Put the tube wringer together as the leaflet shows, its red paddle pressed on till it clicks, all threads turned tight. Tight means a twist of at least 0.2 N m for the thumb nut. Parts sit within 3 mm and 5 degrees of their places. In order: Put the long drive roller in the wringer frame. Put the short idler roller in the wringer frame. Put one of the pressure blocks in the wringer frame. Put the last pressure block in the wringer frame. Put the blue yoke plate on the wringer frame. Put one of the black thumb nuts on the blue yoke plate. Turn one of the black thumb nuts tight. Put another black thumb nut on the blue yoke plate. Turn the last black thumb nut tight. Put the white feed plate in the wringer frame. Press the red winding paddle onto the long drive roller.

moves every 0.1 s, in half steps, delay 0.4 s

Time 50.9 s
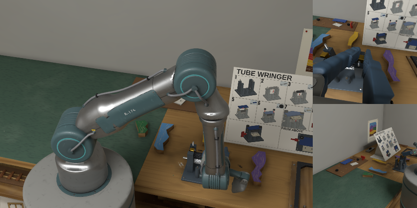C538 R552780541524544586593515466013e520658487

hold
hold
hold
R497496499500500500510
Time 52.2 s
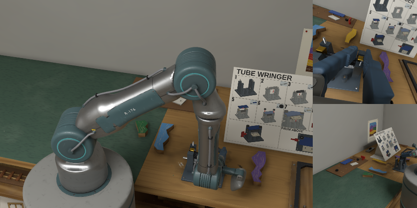C538 R551781541531545584594499466020e520658488

R497458499
R496446499
R497448499
R497460499
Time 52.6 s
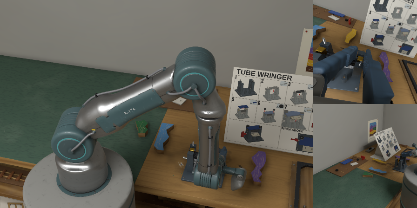C538 R551780541531545584594499466020e519657488

R498476501
R498488501
hold
hold
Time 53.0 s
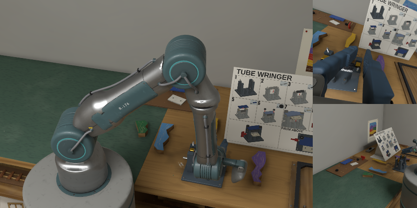C538 R551770541531545584594499466020e513649488

hold
R492494509498488501540
R485486524494474502540
R476476545488454502540
R468468562484436500540
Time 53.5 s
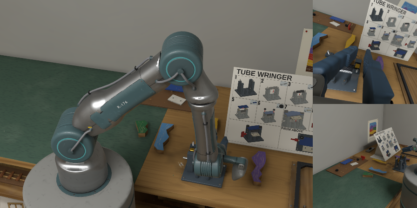C538 R551768541531545584594499466020e511647489

R464464570480422499500
R461462571478414496500
R460460571479410493500
R462458570480410490500
